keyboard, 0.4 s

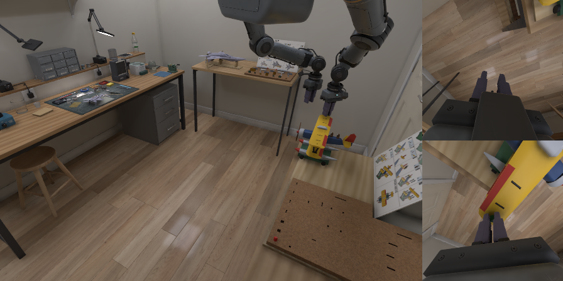R 597 535 1089, 0 100 0, -96 0 -27, 10. L 571 544 1273, 0 100 0, -89 0 -45, 26. Base. Camera 1534, 1 55 84, 100 -1 0

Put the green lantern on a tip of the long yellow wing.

R> r2 x10
